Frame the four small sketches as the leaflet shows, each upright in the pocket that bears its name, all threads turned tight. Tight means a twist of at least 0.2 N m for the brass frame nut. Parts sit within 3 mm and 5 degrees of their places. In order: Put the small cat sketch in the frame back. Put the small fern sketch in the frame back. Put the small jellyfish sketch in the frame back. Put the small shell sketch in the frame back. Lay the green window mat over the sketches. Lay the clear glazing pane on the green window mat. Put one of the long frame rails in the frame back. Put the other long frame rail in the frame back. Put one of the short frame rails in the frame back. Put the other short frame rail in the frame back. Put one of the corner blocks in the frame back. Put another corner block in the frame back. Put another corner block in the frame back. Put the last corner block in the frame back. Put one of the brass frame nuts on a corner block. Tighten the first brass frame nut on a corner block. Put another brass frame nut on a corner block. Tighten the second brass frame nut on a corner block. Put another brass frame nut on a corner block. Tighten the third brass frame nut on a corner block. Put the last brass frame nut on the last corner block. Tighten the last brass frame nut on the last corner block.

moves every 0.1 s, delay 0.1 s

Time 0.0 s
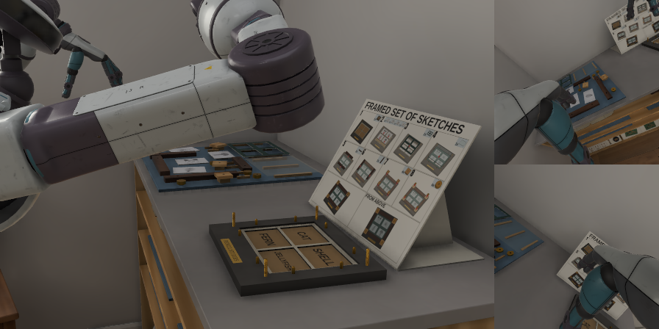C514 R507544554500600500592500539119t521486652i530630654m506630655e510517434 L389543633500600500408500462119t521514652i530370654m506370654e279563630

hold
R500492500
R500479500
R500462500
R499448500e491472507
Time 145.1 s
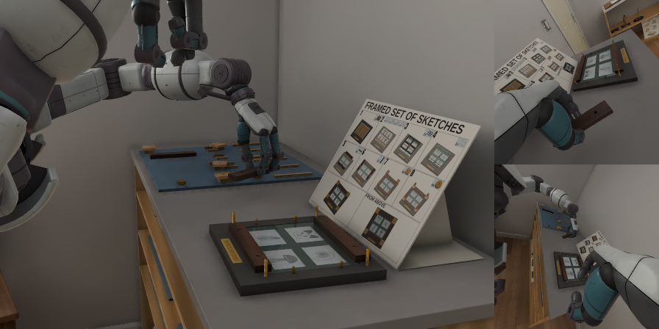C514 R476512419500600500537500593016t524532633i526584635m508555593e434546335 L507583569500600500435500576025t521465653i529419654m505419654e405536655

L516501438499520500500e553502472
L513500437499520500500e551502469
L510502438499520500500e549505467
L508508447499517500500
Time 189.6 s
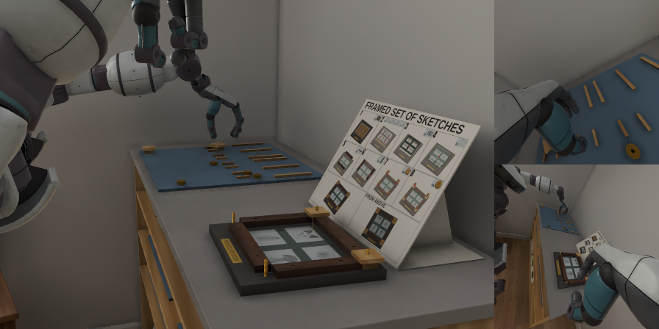C514 R476512419500600500537500593016t524532633i526584635m508555593e434546335 L479583699501600498414500450056t521480653i530404655m505404655e344542666

L488502557501483500500e508498501
L490506550501485500500
L493513539502489501500
L497519523502493501500
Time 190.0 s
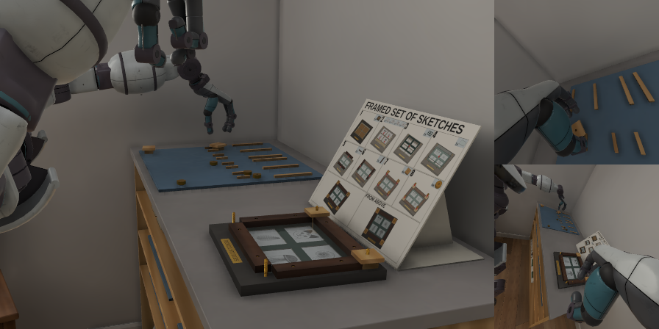C514 R476512419500600500537500593016t524532633i526584635m508555593e434546335 L473585722501600498428499431056t521480653i530404655m505404655e347542666

L499519510
L500512503501499500500
hold
hold
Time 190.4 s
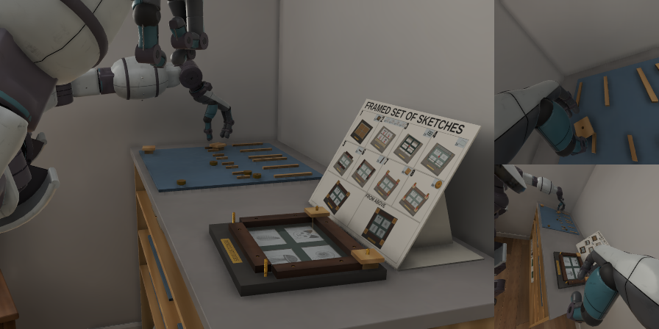C514 R476512419500600500537500593016t524532633i526584635m508555593e434546335 L473591727501600499431500427056t521480653i530404655m505404655e348543666

hold
hold
L501508500
L501515500500501500500
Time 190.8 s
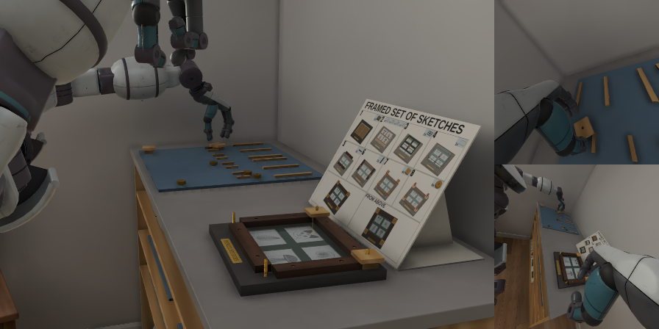C514 R476512419500600500537500593016t524532633i526584635m508555593e434546335 L473591727501600499431500427056t521480653i530404655m505404655e348543666

L500518500
L500515500
hold
L500502499
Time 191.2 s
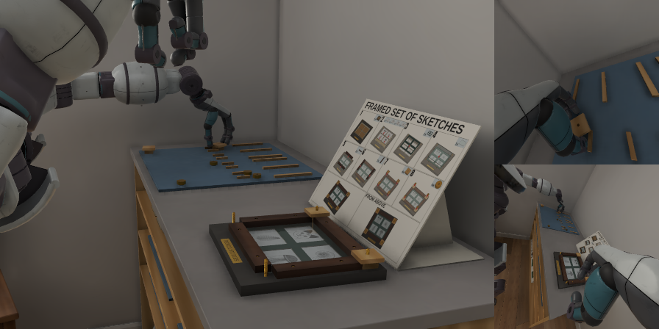C514 R476512419500600500537500593016t524532633i526584635m508555593e434546335 L473598727501600499431500428056t521480653i530404655m505404655e348545666

hold
L500500500t500496500i500503500m500504500
Lt500494500i500505500m500505500
Li500505500m500505500
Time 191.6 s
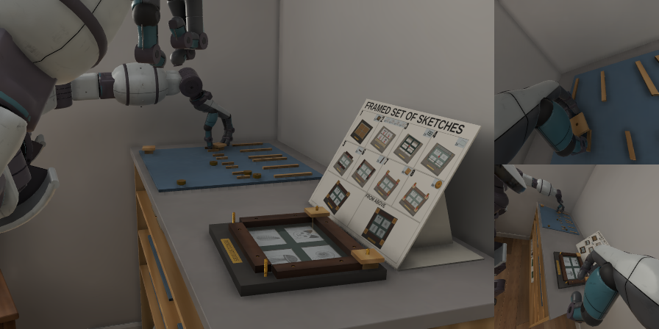C514 R476512419500600500537500593016t524532633i526584635m509555593e434546335 L473598727501600499431500428053t521478653i530406655m505406655e348545666

Lt500496500i500505500m500505500
Lt500497500i500505500m500505500
Lt500497500
Lt500499500i500501500m500501500
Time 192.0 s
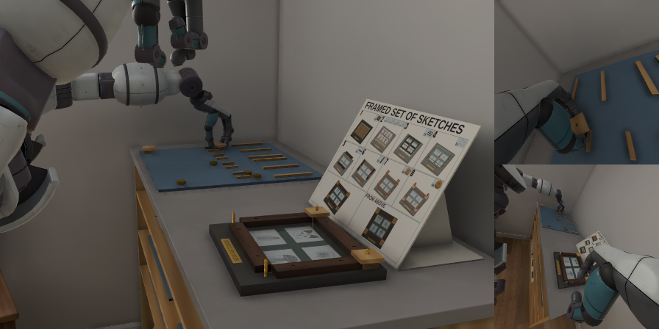C514 R476512419500600500537500593016t524532633i526584635m508555593e434546335 L473598727501600499431500428042t521474653i530412655m505412655e348545666

Lt501494499i500503499m501501499
Lt501489498i500506499m501503499
Lt501488498i500507499m500504499
Lt501487498i500508499m500505499
Li500509498m500506499
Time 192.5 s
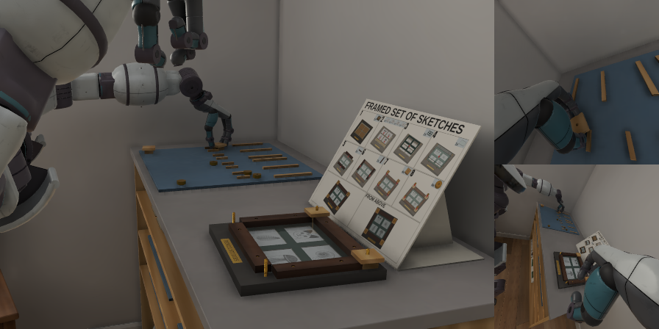C514 R476512419500600500537500593016t524532633i526584635m508555593e434546335 L473598727501600499431500428040t522472653i530413655m506412655e348545666

hold
hold
L500487499
L501473496e499492500
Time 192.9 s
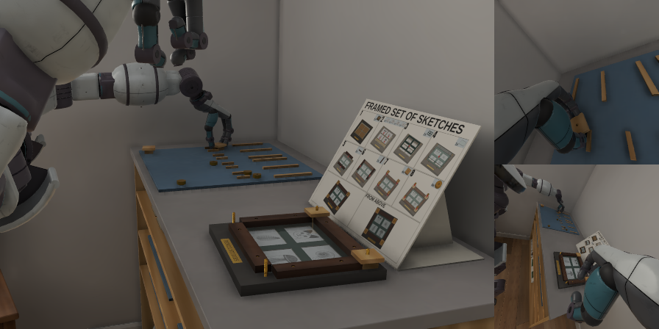C514 R476512419500600500537500593016t524532633i526584635m508555593e434546335 L473598727501600499431500428040t522473653i530413654m506413655e348545666

L503464481500502500500e497490500
L506465464500503500500e496492499
L509477450500504500500e493496499
L510492441500505500500e493498499
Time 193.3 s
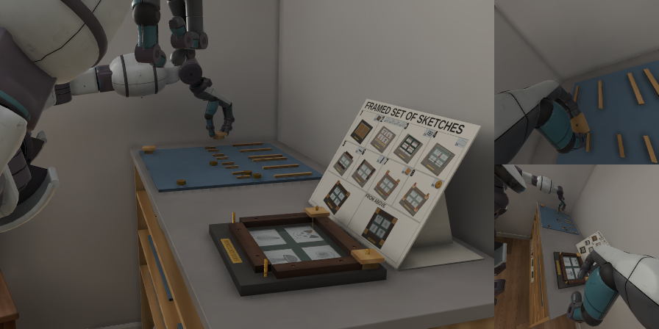C514 R476512419500600500537500593016t524532633i526584635m508555593e434546335 L475583716501600500429501430040t522473653i530413654m506413655e345541666

L510499438500505501500e494498499
L510501437499505501500
L510500436499505500500
L509500436499505500500
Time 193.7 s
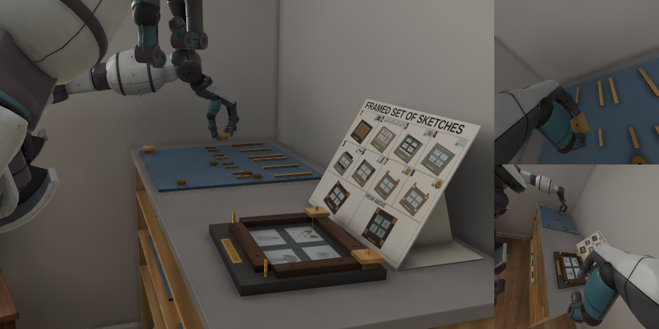C514 R476512419500600500537500593016t524532633i526584635m508555593e434546335 L479583690501600500424501435040t522473653i530413654m506413655e344541666

L508500436499505501500e507496500
L507501436499506501500e510493500
L507500436499506500500
L507500436499505500500
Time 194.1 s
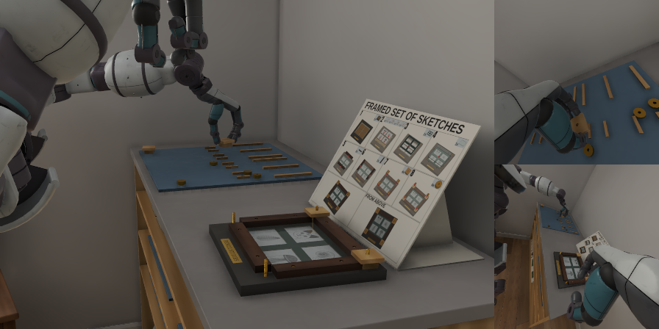C514 R476512419500600500537500593016t524532633i526584635m508555593e434546335 L482582662501600500419501442040t522473653i530413654m506413655e348540666

L507501436499505501500
L507500435499505501500e522490500
L506500436499505500500e525490499
L506499436499505500500e529490498
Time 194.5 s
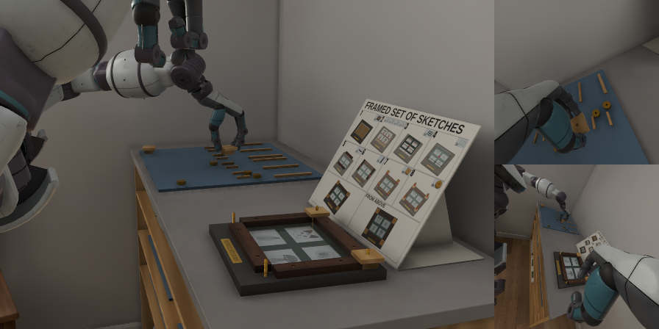C514 R476512419500600500537500593016t524532633i526584635m508555593e434546335 L485583634501600500415501448040t522473653i530413654m506413655e357536666

L506501436499506501500e534490497
L506500436500506501500e538488495
L506500436499505500500e540487493
L505500436499505500500e542486491
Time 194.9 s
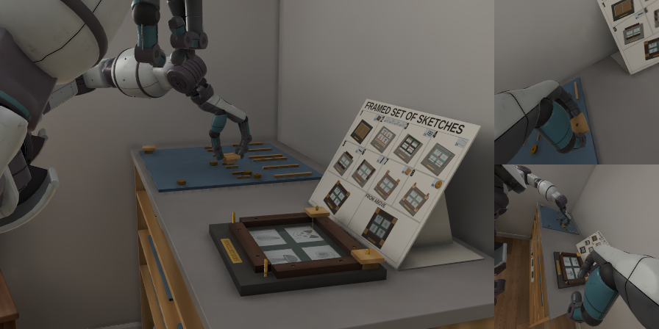C514 R476512419500600500537500593016t524532633i526584635m508555593e435546335 L488583607500600500411500455040t522473653i530413654m506413655e373532664

L505499436499505500500
L505500436500505500500
L504501436500505501500e551486482
L504500436500505500500e551485479
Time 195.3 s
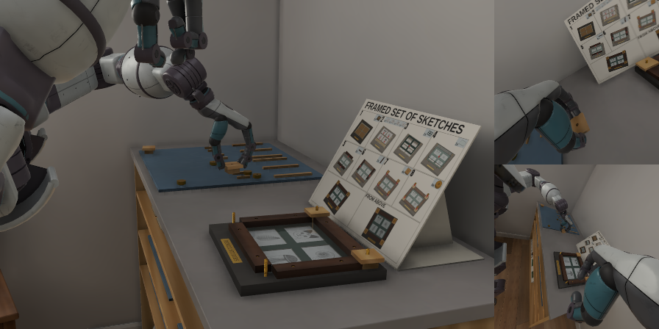C514 R476512419500600500537500593016t524532633i526584635m508555593e434546335 L490583579500600500408500461040t522473653i530413654m506413655e394526658

L503499435499505500500e552485474
L502499435499505500500e553488471
L502499436500505500500e553488467
L502500436499506500500e551488462
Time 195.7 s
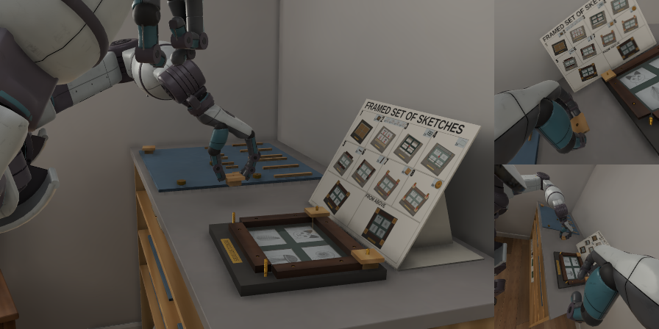C514 R476512419500600500537500593016t524532633i526584635m508555593e434546335 L491582551500600500405500468040t522473653i530413654m506413655e418520645

L501501438499505501500e548488460
L501502443499504500500e543492462
L500507456500504500500
L500510472
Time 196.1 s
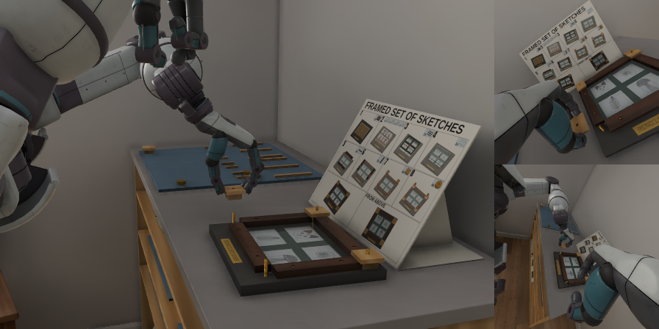C514 R476512419500600500537500593016t524532633i526584635m508555593e435546335 L492583526500600499403499474040t522473653i530413654m506413655e436516629

L500507488499501500500
hold
hold
L500500501
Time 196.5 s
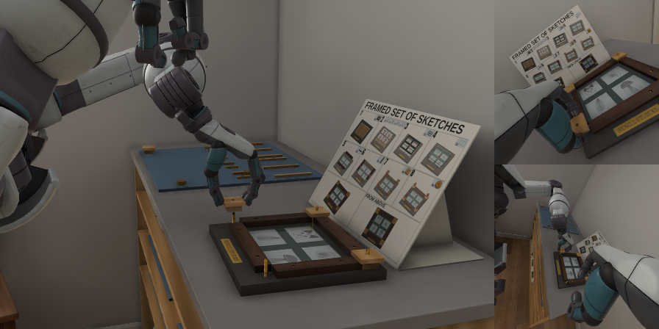C514 R476512420500600500537500593016t524532633i526584635m508555593e434546335 L492586521499600499403499476040t522473653i530413654m506413655e439518627

hold
L501501500500501500500
L501502501
L501503501
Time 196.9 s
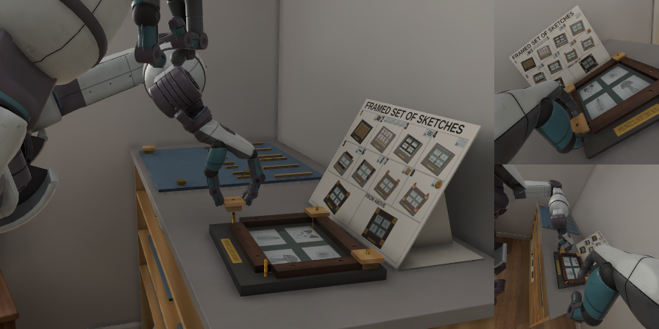C514 R476512419500600500537500593016t524532633i526584635m508555593e434546335 L492586521499600499403499477040t522473653i530413654m506413655e439518627

L500505500
L500506500
L500506500
L500505500
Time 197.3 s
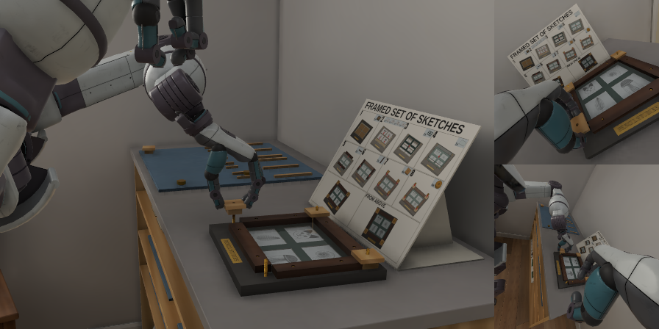C514 R476512419500600500537500593016t524532633i526584635m508555593e434546335 L492588521499600499403499477040t522473653i530413654m506413655e439520627

L500506500
L500506500
L500506500
L499506500e501500498
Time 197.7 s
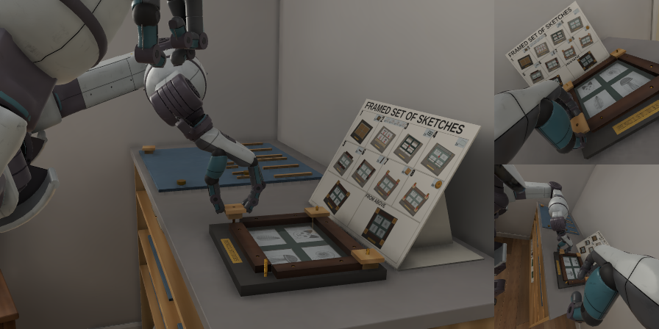C514 R476512419500600500537500593016t524532633i526584635m508555593e434546335 L492591521499600499403499477040t522473653i530413654m506413655e440521627

L499506500
L500505500
L500505500
L500505500
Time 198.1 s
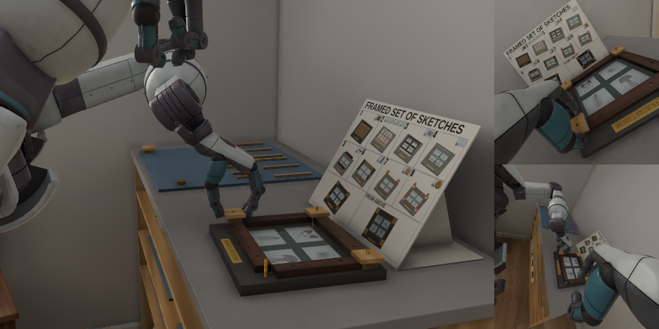C514 R476512419500600500537500593016t524532633i526584635m508555593e434546335 L492593521499600499403499477040t522473653i530413654m506413655e440522627

hold
L500501500
hold
hold
Lt500493499i500504499m500503499
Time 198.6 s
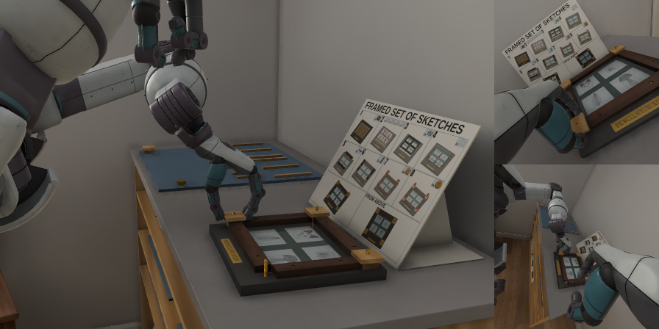C514 R476512419500600500537500593016t524532633i526584635m508555593e434546335 L492594521499600499403499477040t522473653i530413654m506413655e440523627

Lt500501500i500501500m500501500
Li500499500m500499500
hold
Lt500500499i500499500m500498500
Lt500501500i500499500
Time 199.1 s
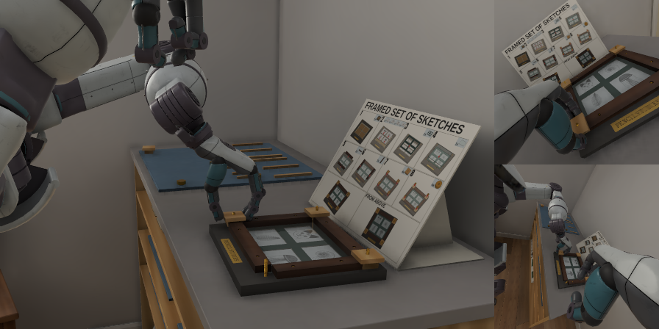C514 R476512419500600500537500593016t524532633i526584635m508555593e434546335 L492594521499600499403499477043t522475653i530412655m506411655e440523627

Lt500504500i500496500m500496500
hold
Lt500501500m500497500
hold
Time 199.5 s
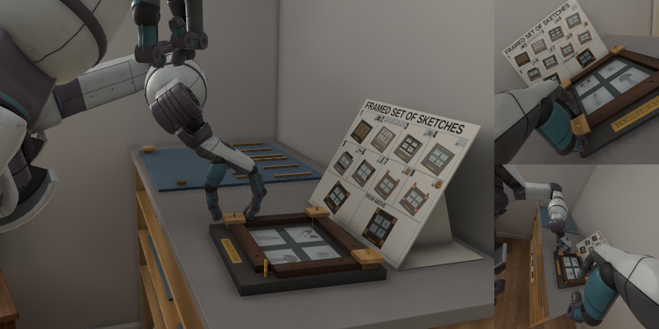C514 R476512419500600500537500593016t524532633i526584635m508555593e434546335 L492594521499600499403499477050t521478653i530408655m506408655e440523627

L500494501
L500482503
L500473515500497500500t500503500i499497500m500497499e485483508
L499473534501493500500i499496500e473483520
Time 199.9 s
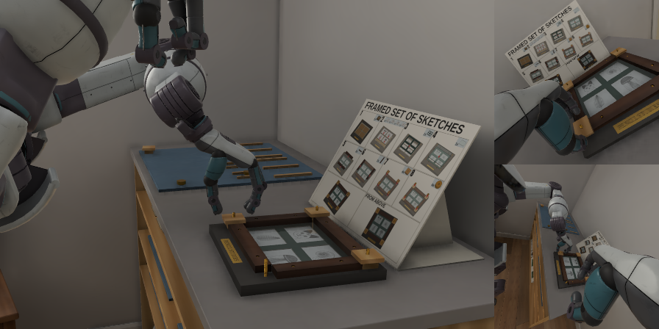C514 R476512419500600500537500593016t524532633i526584635m508555593e434546335 L492588524499600499403499475051t521478653i530407655m506406655e437519629

L498480550500490500500m500497500e463492530
L498491560500488500500e459503535
L497498563500487500500e457506534
L496501562500487500500e456508532
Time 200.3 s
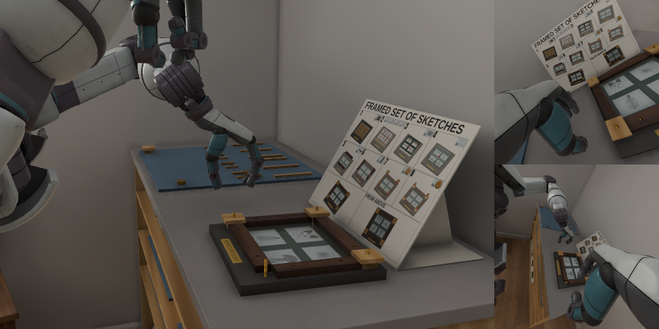C514 R476512420500600500537500593016t524532633i526584635m508555593e434546335 L491583548500600499409499459056t521480653i529404655m506404655e420519643

L494500562501488500500e455509529
L491500562501488500500e454509526
L489500561501487500500e453509525
L486500561501487500500e453509521
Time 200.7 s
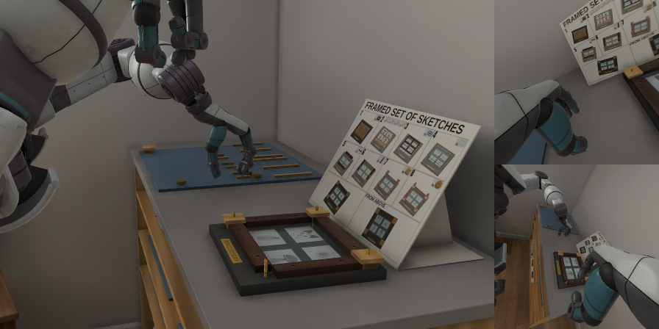C514 R476512419500600500537500593016t524532633i526584635m508555593e434546335 L487583574500600498418500443056t521480653i529404655m506404655e399523655

L484500560501487501500e453511519
L482500560501487500500e452512516
L480501559501487500500e451511514
L478500558501487500500e452511511
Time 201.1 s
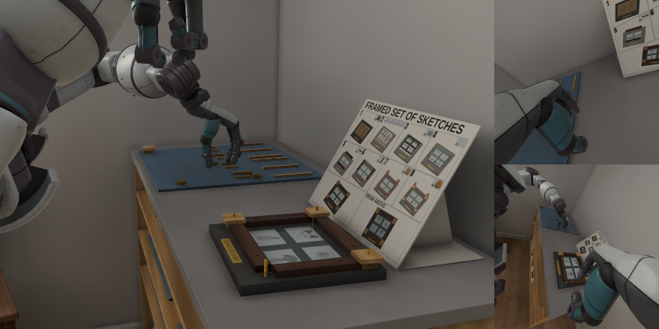C514 R476512419500600500537500593016t524532633i526584635m508555593e434546335 L479583600501600499430500428056t521480653i529404655m506404655e377528662

L477500558500487500500e451513509
L477500558500487501500e453513507
L477499558501487501500e456514505
L477500557501487500500e460515502
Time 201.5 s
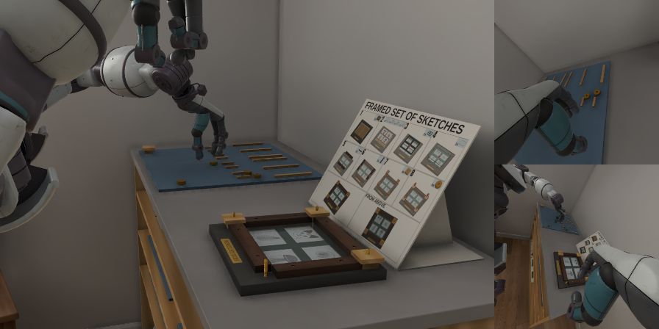C514 R476512419500600500537500593016t524532633i526584635m508555593e434546335 L469582625501600498446499416056t521480653i529404655m506404655e357534665

L476501557501487500500e461513500
L475500557501488500500e461513499
L474499557501488500500e464512497
L473500556501487501500
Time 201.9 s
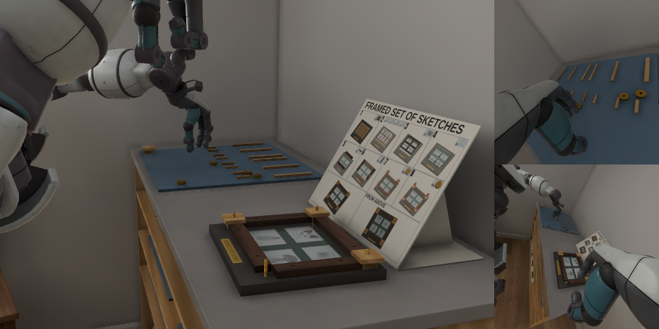C514 R476512419500600500537500593016t524532633i526584635m508555593e434546335 L458582650501600499462499407056t521480653i529404655m506404655e339540665

L471501555501487501500
L470500554501487500500
L468500553501488500500
L466500551501488500500
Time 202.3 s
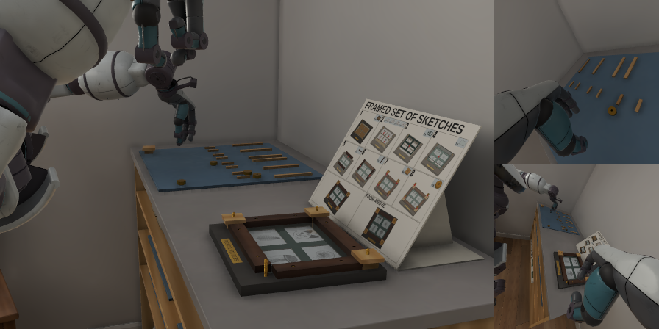C514 R476512419500600500537500593016t524532633i526584635m508555593e434546335 L445583674501600499480499402056t521480653i529404655m506404655e326545663

L464500550501488500500
L462500549501488500500
L460500548501488500500
L459500546501488501500
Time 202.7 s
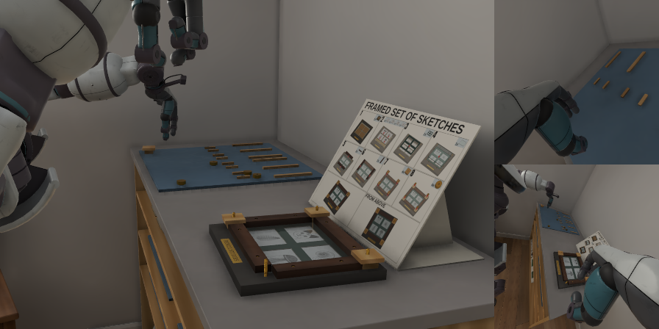C514 R476512419500600500537500593016t524532633i526584635m508555593e434546335 L429583695502600499498499400056t521480653i529404655m506404655e314550659

L462503543501489501500
L467508538501490500500
L476514528501493500500
L486521515
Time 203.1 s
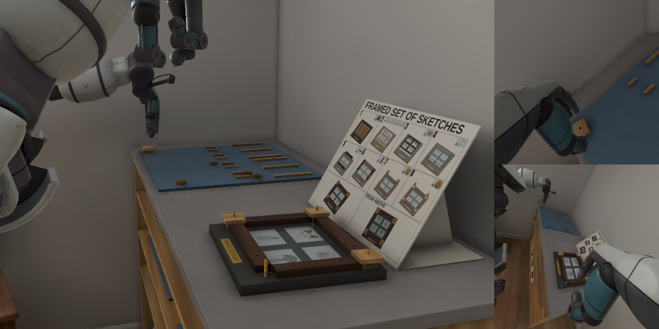C514 R476512419500600500537500593016t524532633i526584635m508555593e434546335 L414586711501600499513499401056t521480653i529404655m506404655e307552656

L495519506501499500500e496504497
Le499503499
L501501500
hold
